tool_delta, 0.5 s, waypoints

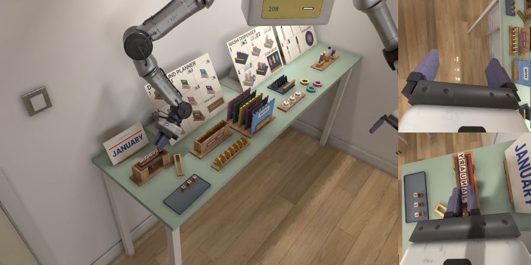R -164 911 973, -52 62 -58, -74 0 67, 13. L 630 725 798, -66 68 -32, -58 -19 79, 94. Camera 1024, 0 66 75, 100 0 0

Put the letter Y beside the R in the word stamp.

R497500506500500500487
